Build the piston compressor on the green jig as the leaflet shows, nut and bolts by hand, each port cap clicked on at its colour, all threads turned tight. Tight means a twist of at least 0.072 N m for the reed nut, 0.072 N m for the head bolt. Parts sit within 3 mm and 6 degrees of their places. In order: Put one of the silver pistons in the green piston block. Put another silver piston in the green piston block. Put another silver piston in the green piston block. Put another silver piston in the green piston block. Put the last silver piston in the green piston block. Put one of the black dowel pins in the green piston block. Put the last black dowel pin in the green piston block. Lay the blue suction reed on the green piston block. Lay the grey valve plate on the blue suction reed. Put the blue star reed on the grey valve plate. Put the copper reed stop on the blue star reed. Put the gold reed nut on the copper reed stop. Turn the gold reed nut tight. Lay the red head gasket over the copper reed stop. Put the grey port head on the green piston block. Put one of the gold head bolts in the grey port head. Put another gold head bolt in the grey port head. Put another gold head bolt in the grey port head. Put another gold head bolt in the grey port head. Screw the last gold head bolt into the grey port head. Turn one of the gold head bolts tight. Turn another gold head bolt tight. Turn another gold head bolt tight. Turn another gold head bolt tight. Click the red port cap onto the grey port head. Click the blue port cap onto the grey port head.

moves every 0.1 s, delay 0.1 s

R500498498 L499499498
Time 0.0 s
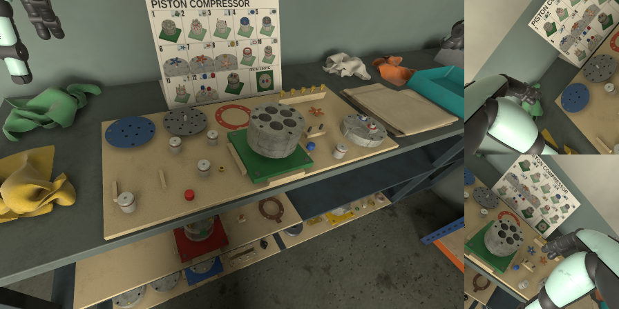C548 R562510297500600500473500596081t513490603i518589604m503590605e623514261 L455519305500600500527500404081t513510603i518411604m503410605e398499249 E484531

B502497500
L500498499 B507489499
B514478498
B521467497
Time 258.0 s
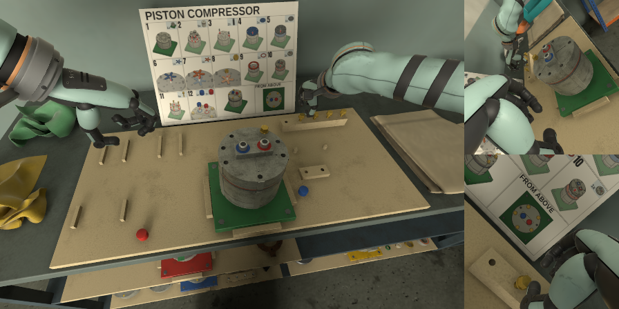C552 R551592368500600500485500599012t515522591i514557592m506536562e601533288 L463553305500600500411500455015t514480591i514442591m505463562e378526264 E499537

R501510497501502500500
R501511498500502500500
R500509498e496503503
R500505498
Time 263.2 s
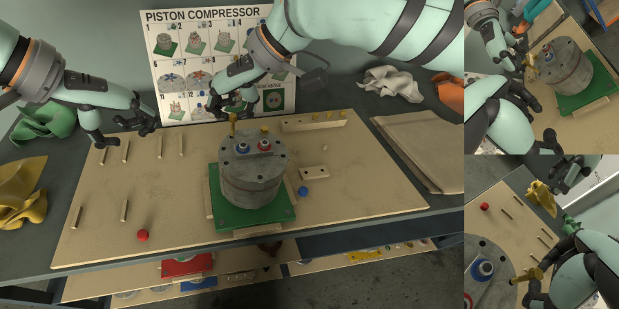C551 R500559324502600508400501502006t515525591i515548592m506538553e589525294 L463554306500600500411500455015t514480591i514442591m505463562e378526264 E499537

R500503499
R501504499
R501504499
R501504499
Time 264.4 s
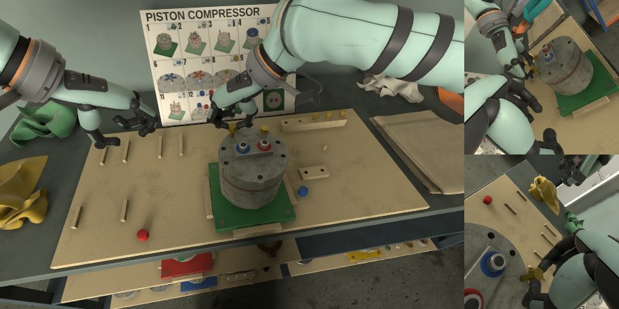C551 R500566324501600509400501502006t515525591i515548592m506538553e590528294 L463554306500600500411500455015t514480591i514442591m505463562e378526264 E499537

R501508499
R500505499t500505497i501495497
R501502499t500501499i500498499
R501500498t500499501i500501501
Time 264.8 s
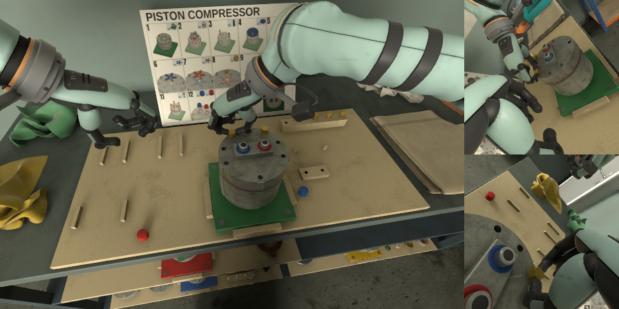C552 R500569324501600509400501502005t515525591i515547591m506538553e590531294 L463554306500600500411500455015t514480591i514442591m505463562e378526264 E499537

Rt500498501i500502501
Rt500497501i500503501
Rt500496500i499504501
Rt500495500i499509501m500500501
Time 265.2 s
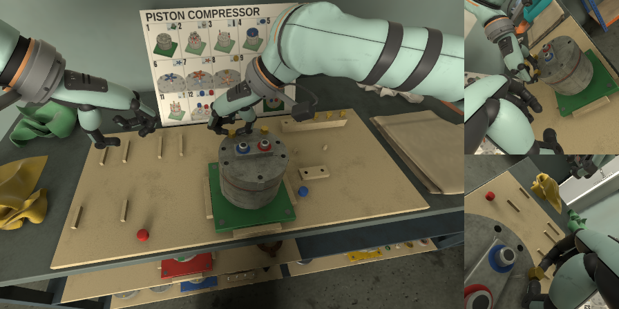C552 R500569324501600509400501502007t514523591i516548591m506538553e590531294 L463554306500600500411500455015t514480591i514442591m505463562e378526264 E499537

Rt500498499i498511500m500499505
Rt500501499i499510500m500500505
Ri500503500m500500505
Ri500499501m499500505
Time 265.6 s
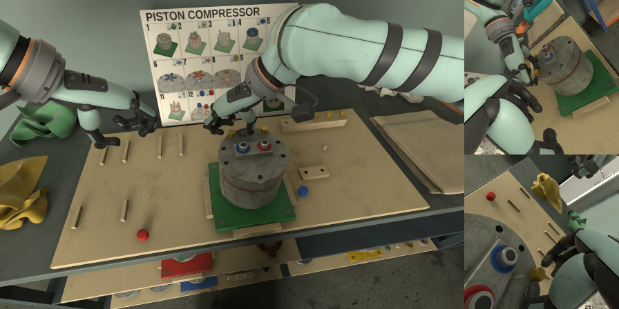C551 R500570324501600509400501502015t514521591i514559591m506537558e591531294 L463554306500600500411500455015t514480591i514442591m505463562e378526264 E499537

R501498499
R502496500
R506489503500503500500m500500501
R512482507500507500500
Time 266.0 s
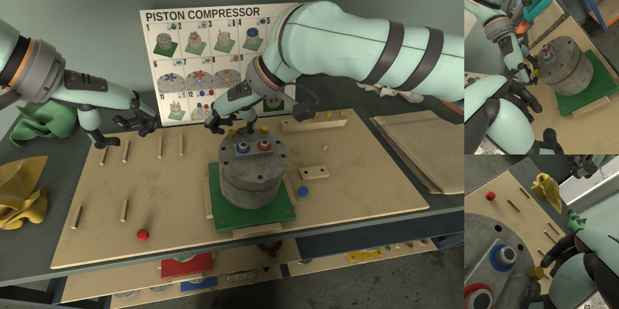C552 R501569324502600509400501503013t514522590i514557592m505537562e591531294 L463554306500600500411500455015t514480591i514442591m505463562e378526264 E499537

R524483517499513500500
R536488526499519501500
R541492530499522501500
R542493531499523500500
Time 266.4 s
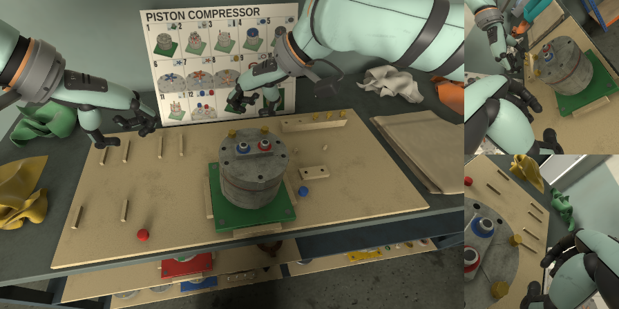C551 R513563333503600507403501526013t514522590i514557592m505537562e597527290 L463554306500600500411500455015t514480591i514442591m505463562e378526264 E499537

R542495530499523500500
R541497530499523501500
R541501531499523501500e509496492
R541507530499524501500e507498494
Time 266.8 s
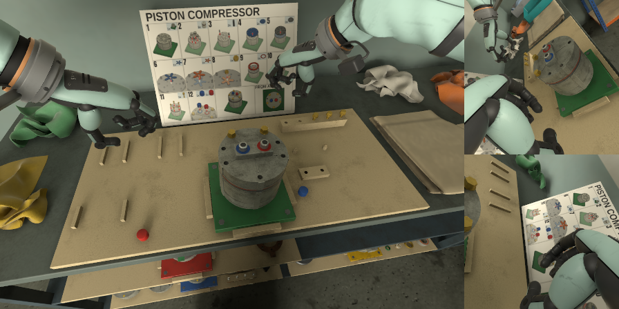C551 R531562347503600504418500558013t514522590i514557592m505537562e604525285 L463554306500600500411500455015t514480591i514442591m505463562e378526264 E499537

R539515528500525501500
R535524526500525501500
R531532523500524501500
R527538520500523501500
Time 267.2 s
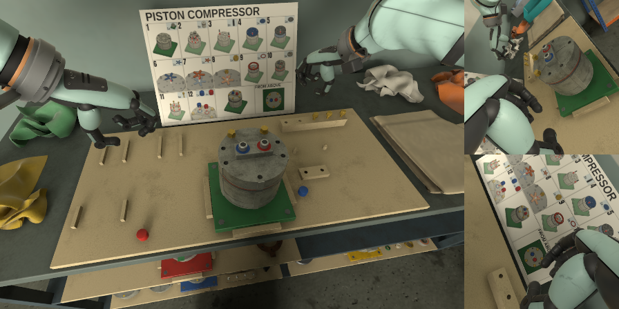C552 R548570360502600501446500584013t514522590i514557592m505537562e607526283 L463554306500600500411500455015t514480591i514442591m505463562e378526264 E499537

R524539518500523501500
R522538516500522500500
R518531513501517500500
R513522509501512501500
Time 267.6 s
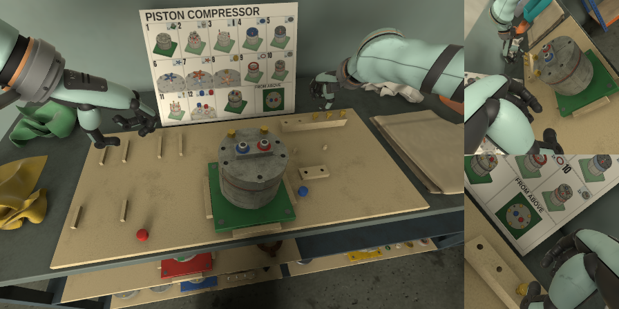C552 R559588368500600499476501597013t514522590i514557592m505537562e607532284 L463554306500600500411500455015t514480591i514442591m505463562e378526264 E499537

R506512503501507500500
R501503500
hold
hold
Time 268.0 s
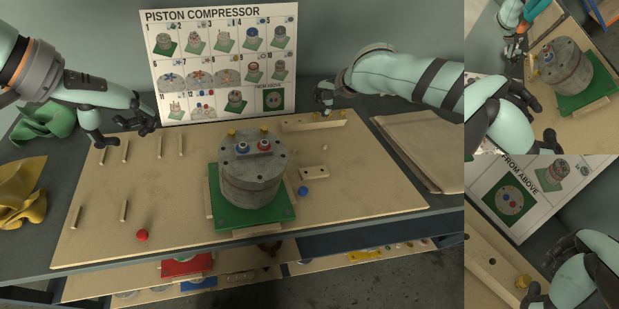C552 R562592370500600500485500599013t514522590i514557592m505537562e606535285 L463554306500600500411500455015t514480591i514442591m505463562e378526264 E499537

hold
hold
R500504498500501500500
R500509498
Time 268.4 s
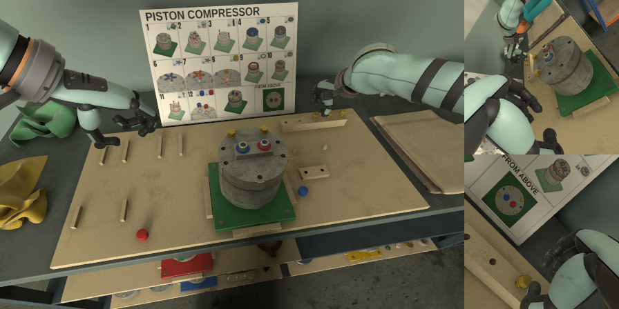C552 R561593370500600500485500599013t514522590i514557592m505537562e606535285 L463554306500600500411500455015t514480591i514442591m505463562e378526264 E499537

R500511498500501500500
R500509499
R500504499
hold
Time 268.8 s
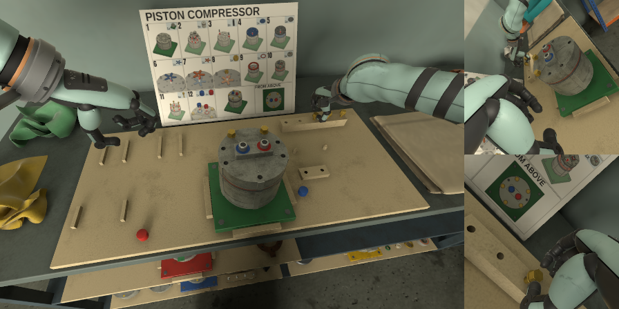C552 R561597369500600500486500599013t514522590i514557592m505537562e606537285 L463554306500600500411500455015t514480591i514442591m505463562e378526264 E499537

hold
Rt500502500i500497499
Rt500505500i501494499
hold
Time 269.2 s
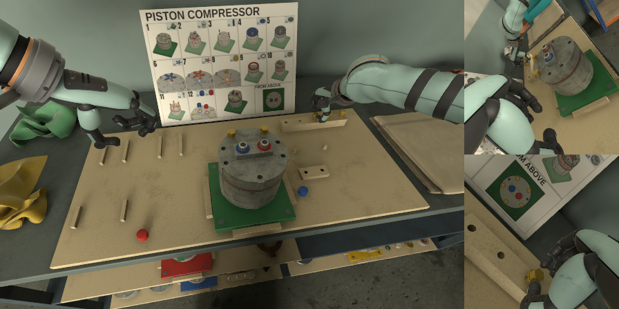C552 R562598369500600500486500599011t515523590i514556592m505537562e606537286 L463554306500600500411500455015t514480591i514442591m505463562e378526264 E499537

Ri501495500
Rt500501500i500495500
Rt500496500i500495500
R500499499t500496500i501495500
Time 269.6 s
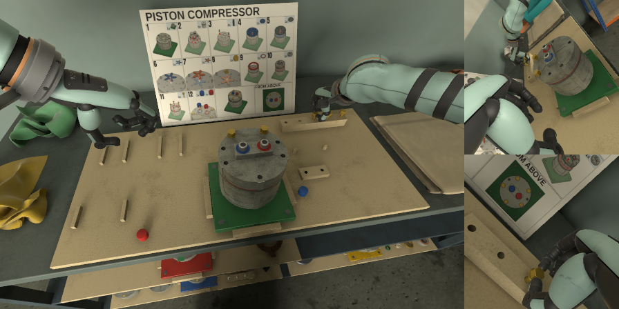C552 R562598369500600500486500599005t514526590i515550592m505537562e606537286 L463554306500600500411500455015t514480591i514442591m505463562e378526264 E499537

Rt500501499i500499499
Rt500506498i500498498m500500498
Rt501508497i501496497m500500497
Rt501506498
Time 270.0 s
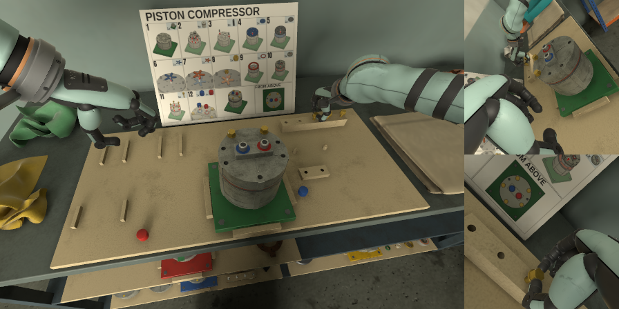C552 R562598369500600500486500599004t514526590i516548591m505537560e606537285 L463554306500600500411500455015t514480591i514442591m505463562e378526264 E499537

Rt501506498i501494497m500500497
Ri501493497
Rm500500497
Rt500506498
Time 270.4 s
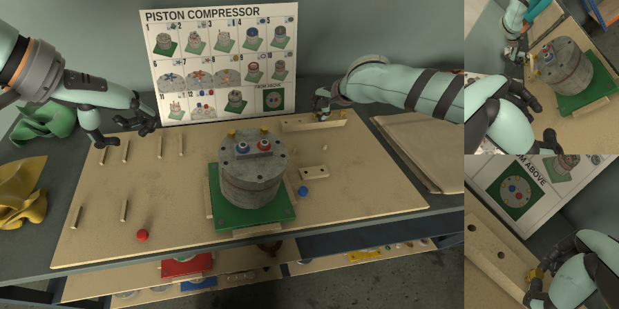C552 R562598369500600500486500599003t515526590i516548591m505537558e606537286 L463554306500600500411500455015t514480591i514442591m505463562e378526264 E499537

hold
R500496499m500500498
R500493499
R500489499t500504499i500495498m500500498
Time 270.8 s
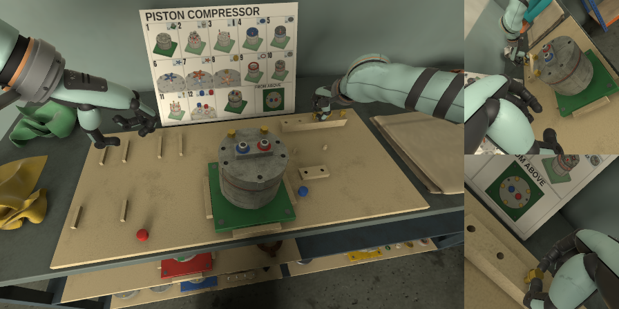C552 R562597369500600500486500599003t514526590i516547591m505537555e606537285 L463554306500600500411500455015t514480591i514442591m505463562e378526264 E499537

R500486498t500502499i500497498m500501498
R500481498m500501500
R500478498m500500501
R497475494499496500500
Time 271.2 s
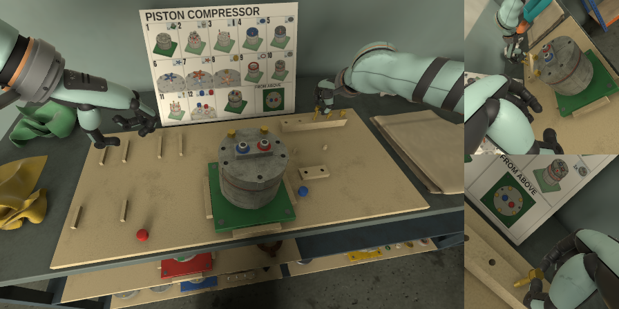C552 R562591369500600500486500599004t514526590i515548591m505538554e606535285 L463554306500600500411500455015t514480591i514442591m505463562e378526264 E499537

R492472489500492500500e502486496
R488466482500487500500t501503499m500500501
R484460476500483500500i501496498
R482458473499481500500t501504499i501495498m500500499
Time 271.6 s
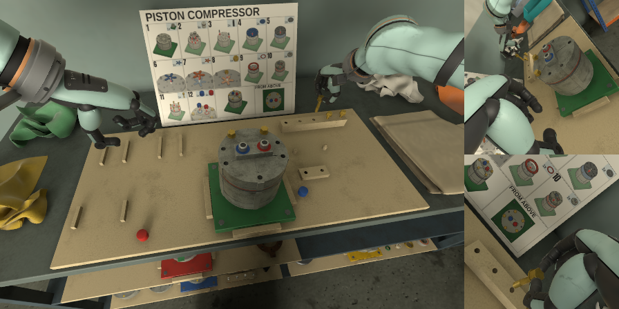C551 R557578364500600500471500596004t514526590i515548591m505537555e608529282 L463554306500600500411500455015t514480591i514442591m505463562e378526264 E499537

R481458472499480500500t500505498i501495497
R480462471499480501500i501494497
R478465468499479501500t500506498m500501499
R475473463499478500500i501494497
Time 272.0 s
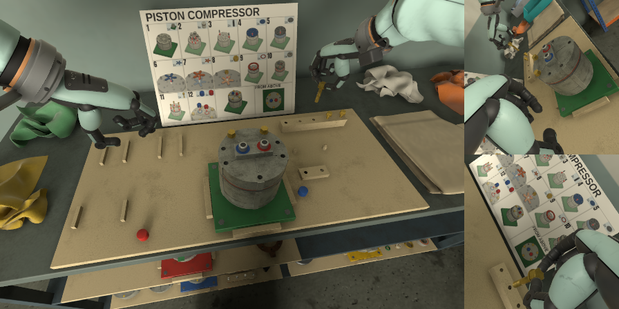C551 R549561351500600500444500583003t514526590i516547591m505537554e611523278 L463554306500600500411500455015t514480591i514442591m505463562e378526264 E499537

R472481460499479500500t501508497i501493496
R470489458499479500500
R470495457499479501500
R470498457499480501500
